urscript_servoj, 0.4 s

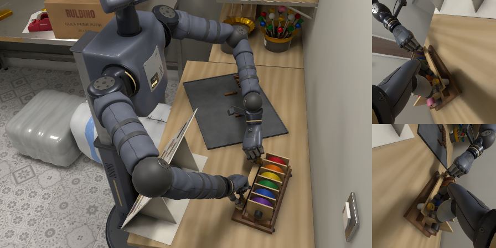R joints 93 48 -142 107 130 4 -92, 477 -177 78, 45 1 -90, -1 100 1, 10, tips 13 27 124, 17 60 124, 6 44 65, -10 41 58, -21 40 53. L joints 63 35 -97 97 69 -27 -46, 497 22 76, 43 -8 -90, 19 98 0, 6, tips 16 -32 124, 16 -63 125, 7 -43 67, -10 -40 60, -21 -39 54. Torso joints 844. Base. Camera 569 -931 1170, -25 67 -69, 95 31 -4
servoj([1.6275, 0.8316, -2.4806, 1.8678, 2.2689, 0.0758, -1.6004]) # right
rq_move(230) # right
set_thumb([0.013, 0.027, 0.124]) # right
set_index([0.017, 0.060, 0.124]) # right
set_middle([0.006, 0.044, 0.065]) # right
set_ring([-0.010, 0.041, 0.058]) # right
set_little([-0.021, 0.040, 0.053]) # right
servoj([1.1077, 0.6191, -1.7011, 1.6987, 1.2128, -0.4744, -0.7948]) # left
rq_move(239) # left
set_thumb([0.016, -0.032, 0.124]) # left
set_index([0.016, -0.063, 0.125]) # left
set_middle([0.007, -0.043, 0.067]) # left
set_ring([-0.010, -0.040, 0.060]) # left
set_little([-0.021, -0.039, 0.054]) # left
set_torso([0.844])
set_base([0.000, 0.000, 0.0000])

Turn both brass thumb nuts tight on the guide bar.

servoj([1.6625, 0.8002, -2.5372, 1.8884, 2.3791, 0.1391, -1.6529]) # right
rq_move(255) # right
set_thumb([0.020, 0.053, 0.116]) # right
set_index([0.019, 0.044, 0.118]) # right
set_middle([0.006, 0.044, 0.063]) # right
set_ring([-0.010, 0.042, 0.056]) # right
set_little([-0.021, 0.041, 0.052]) # right
servoj([1.1402, 0.6148, -1.7393, 1.6896, 1.2661, -0.4525, -0.8334]) # left
rq_move(255) # left
set_thumb([0.017, -0.051, 0.116]) # left
set_index([0.018, -0.044, 0.118]) # left
set_middle([0.007, -0.043, 0.064]) # left
set_ring([-0.010, -0.041, 0.057]) # left
set_little([-0.021, -0.040, 0.052]) # left
set_base([0.000, 0.000, -0.0004])
